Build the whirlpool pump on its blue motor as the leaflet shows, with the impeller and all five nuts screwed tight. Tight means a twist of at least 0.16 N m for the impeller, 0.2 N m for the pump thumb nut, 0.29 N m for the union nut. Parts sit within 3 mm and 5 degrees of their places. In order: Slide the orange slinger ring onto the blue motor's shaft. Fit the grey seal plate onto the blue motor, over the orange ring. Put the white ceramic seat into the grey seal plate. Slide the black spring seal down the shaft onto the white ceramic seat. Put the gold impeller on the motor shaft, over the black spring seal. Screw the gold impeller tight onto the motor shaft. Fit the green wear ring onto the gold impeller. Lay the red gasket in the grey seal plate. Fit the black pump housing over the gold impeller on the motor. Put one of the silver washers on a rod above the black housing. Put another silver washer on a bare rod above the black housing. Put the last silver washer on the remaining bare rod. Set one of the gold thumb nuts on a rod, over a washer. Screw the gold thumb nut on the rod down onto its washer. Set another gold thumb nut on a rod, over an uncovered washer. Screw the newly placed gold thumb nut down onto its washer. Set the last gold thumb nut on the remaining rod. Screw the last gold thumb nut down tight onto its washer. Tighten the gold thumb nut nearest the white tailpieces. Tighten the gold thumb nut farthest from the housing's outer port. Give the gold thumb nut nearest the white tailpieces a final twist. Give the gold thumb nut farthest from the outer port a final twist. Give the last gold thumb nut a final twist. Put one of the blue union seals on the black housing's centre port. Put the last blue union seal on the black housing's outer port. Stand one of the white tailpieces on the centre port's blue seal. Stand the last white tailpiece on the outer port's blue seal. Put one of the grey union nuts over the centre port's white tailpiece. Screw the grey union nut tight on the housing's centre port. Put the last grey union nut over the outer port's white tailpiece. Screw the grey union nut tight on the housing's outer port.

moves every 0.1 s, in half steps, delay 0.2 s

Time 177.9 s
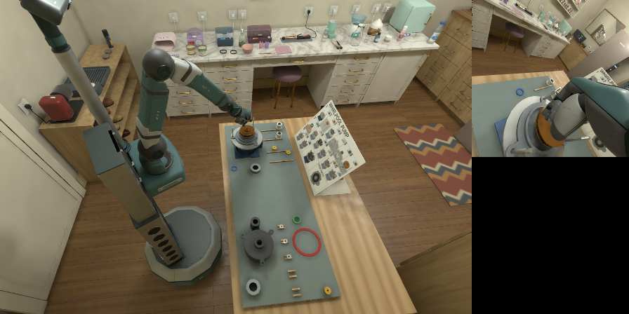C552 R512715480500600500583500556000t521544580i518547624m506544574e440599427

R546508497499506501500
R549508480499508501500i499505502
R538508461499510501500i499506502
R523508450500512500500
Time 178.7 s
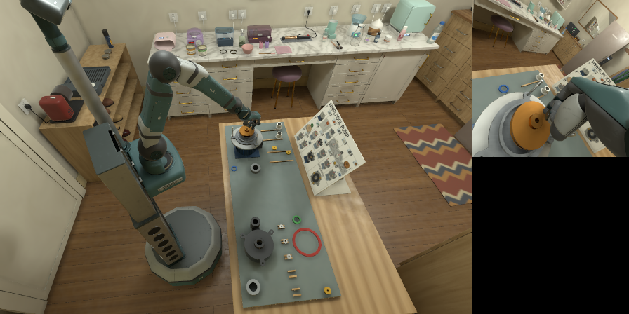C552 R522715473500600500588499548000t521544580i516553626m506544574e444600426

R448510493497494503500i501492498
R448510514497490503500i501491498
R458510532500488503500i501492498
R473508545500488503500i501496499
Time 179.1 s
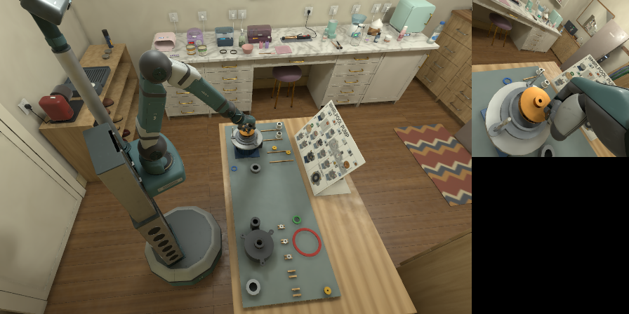C552 R514715467501600500588499547000t521544580i516553626m506544574e438597422

R493508549500488503500i501496499
R511506549499492501500
R527506540
R541506525
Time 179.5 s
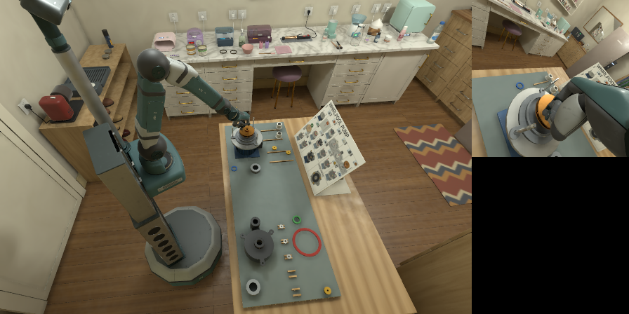C552 R509715474500600500584500554000t521544580i518546624m506544574e437598424

R546506507500506500500i499501500
R546506486501510501500
R537506467500512500500
R524504452500512500500i499502501
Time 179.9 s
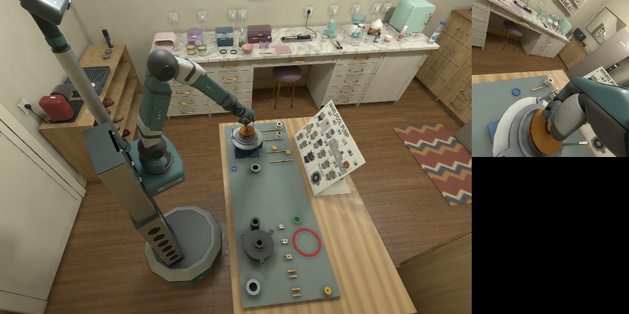C552 R516716481500600499583501555000t521544580i518544623m506544574e443600428

R503504446500510500500
R483506448499508501500i499503501
R467506457i499503501
R455506470499500501500i499503501
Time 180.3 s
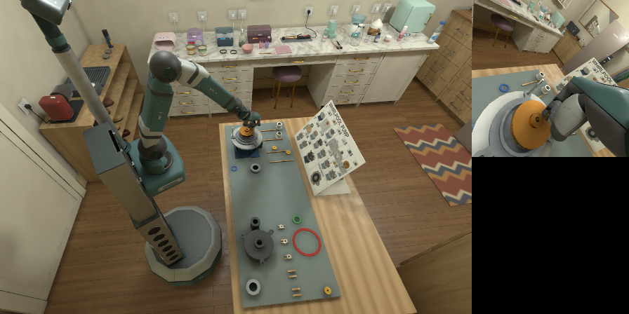C552 R522716474500600500588500548000t521544580i518545623m506544574e444600426

R450506491499494501500
R451508514499490501500
R461508532499488501500i500499500
R475508544499488501500
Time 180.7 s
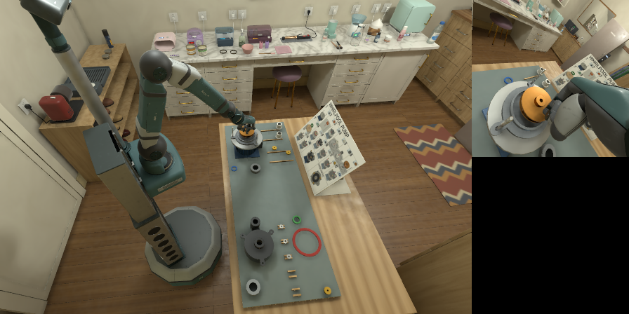C552 R515715467500600500589500546000t521544580i517550625m506544574e438597422

R493508549500490503500i500498499
R511508549500492503500
R526508541i500498499
R540506526500500500500i499503501
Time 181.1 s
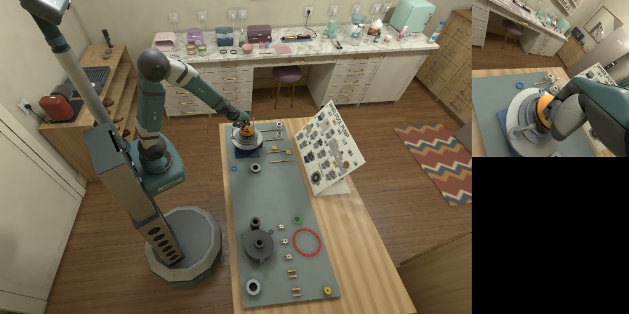C552 R509716475500600500584500554000t521544580i517549625m506544574e437598424

R548506506500506500500
R548504484500510500500i499504502
R537506467500510500500i499504502
R523506453500510500500
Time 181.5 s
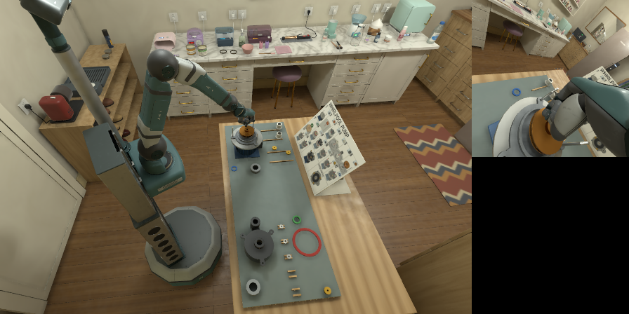C552 R517716481500600500584501554000t521544580i518545623m506544574e443600428

R503506446500510500500
R485508447499508501500
R467508457499504501500
R453508472499500501500i500497499
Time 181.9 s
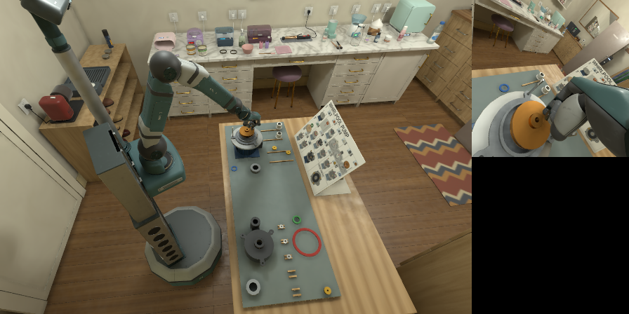C552 R522716473500600500588500548000t521544580i517550625m506544574e444600426

R448508493499496501500i500496499
R450508513499492501500i500496499
R461506532499488501500i500497499
R475506544498486504500
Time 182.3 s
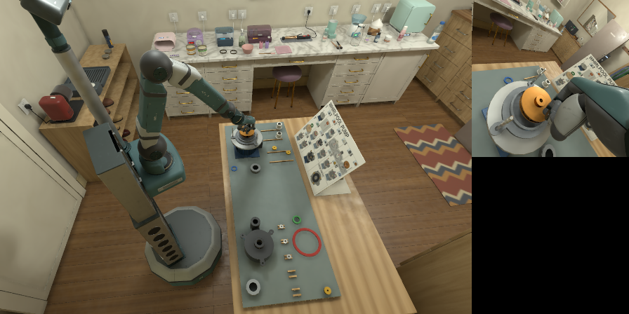C552 R514716467501600500588499547000t521544580i517549625m506544574e438598423

R493506549500490503500
R511506549500492503500
R527506540
R540506526500500500500
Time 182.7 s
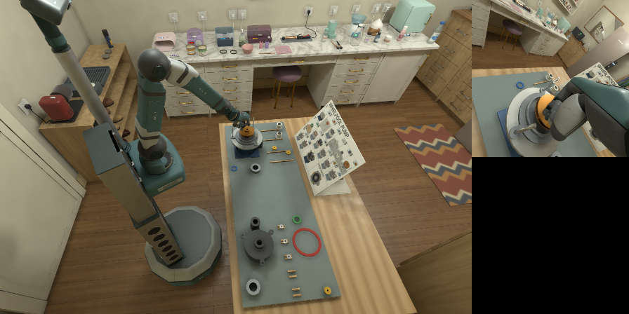C552 R509716475500600500584500554000t521544580i517547624m506544574e438598425

R546504507501506499500i499502501
R546504486500510500500
R537504467500510500500i499503501
R523504453500512500500i499503501
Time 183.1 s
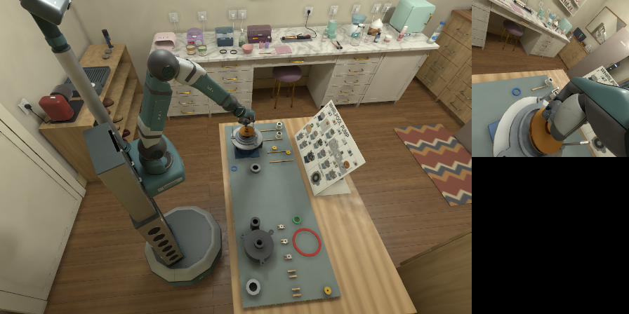C552 R516716481500600499583501555000t521544580i518543623m506544574e443600428

R504504448500510500500i499503501
R483506448500508500500i499503501
R467506457
R453508472499500501500
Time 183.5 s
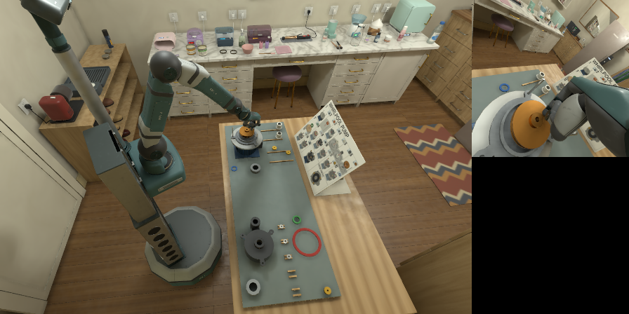C552 R522716474500600500588500548000t521544580i517547624m506544574e445600426

R448508493497494503500i500497499
R451508514497490503500
R461508532499488501500i500497499
R475506544500488503500
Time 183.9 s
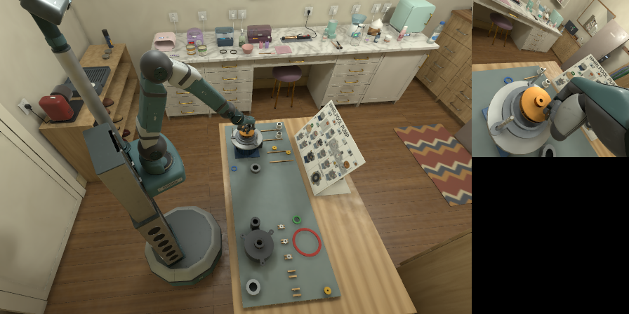C552 R514716467500600500588500547000t521544580i517551625m506544574e438598423

R493508549500490503500
R511506549500492503500i500497499
R527506540
R541506525500500500500
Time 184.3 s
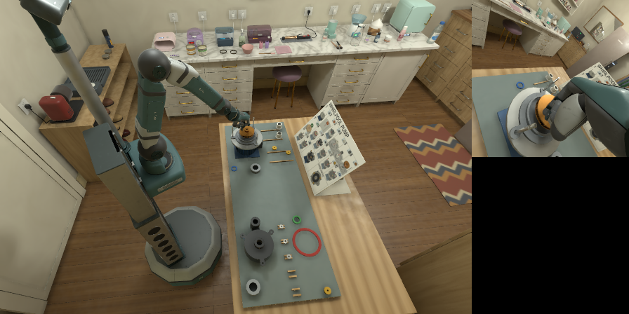C552 R509716474500600500584500554000t521544580i517548625m506544574e438598425

R548504506500506500500i499503501
R548504484500510500500
R537504467500510500500i499505502
R523504453500512500500
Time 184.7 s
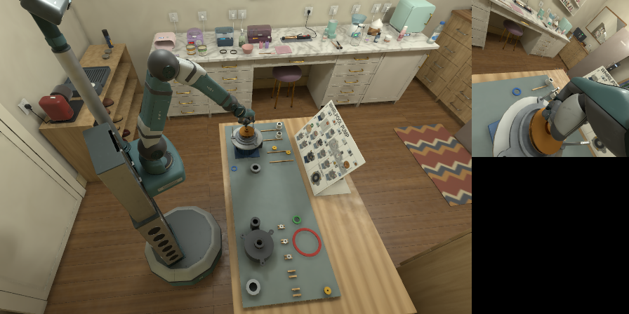C552 R516717481500600499583501555000t521544580i518543623m506544574e444600429

R503506446500510500500i499504501
R485506447500508500500
R478506460
R487506479499502501500
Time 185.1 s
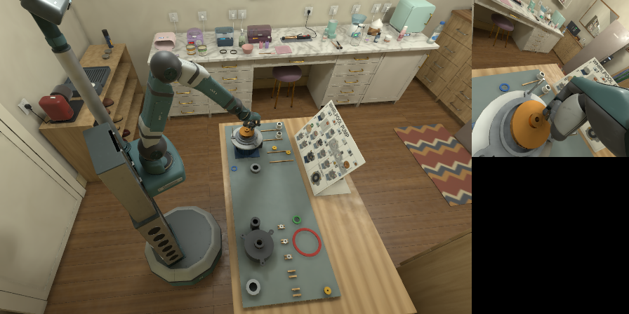C552 R522716473500600500588500548000t521544580i517549625m506544574e445600426

Ri499504501
hold
hold
R478504490
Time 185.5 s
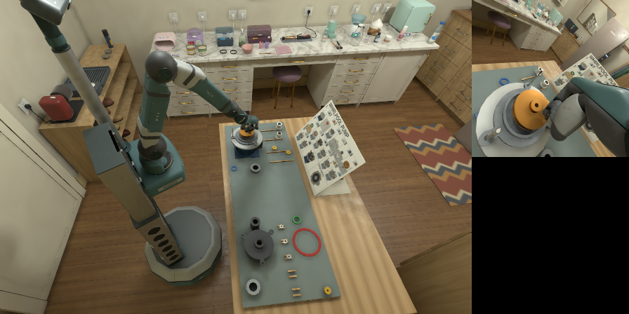C552 R519716468500600500589500546000t521544580i517547624m506544574e442599424

R457504490500496500500i499504501
R447506504499492501500
R453506523499490501500
R469506538499488501500
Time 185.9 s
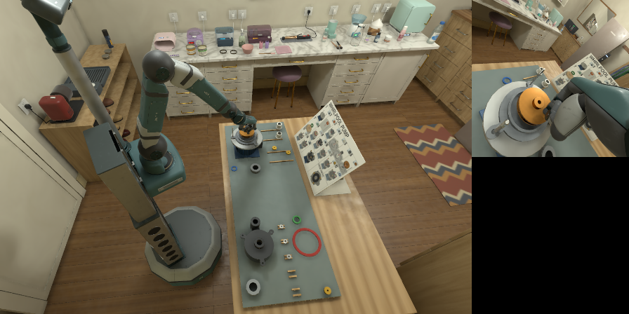C552 R515716467500600500588500547000t521544580i517550625m506544574e439598423

R484506549499488501500
R503506551500490503500i499503501
R521506548
R538506533
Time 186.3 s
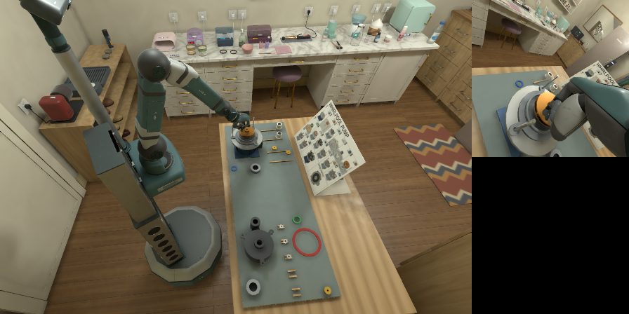C552 R509716474500600499584500554000t521544580i517547624m506544574e437598424

R547506517500504500500
R548504494501508499500i498508503
R543504476500510500500i498509503
R531506459500510500500i498509503
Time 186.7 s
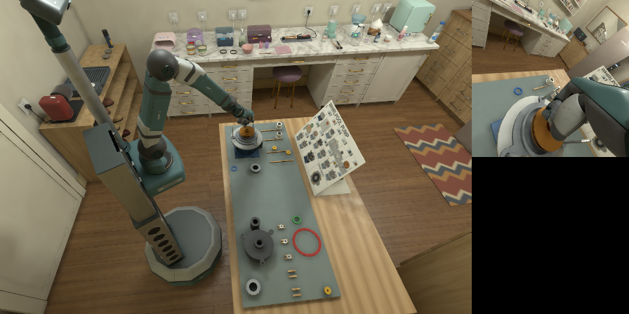C552 R514717480499600499583501555000t521544580i518544623m506544574e443600429

R516506449500510500500
R496506447500510500500i499507502
R477508451
R463508461
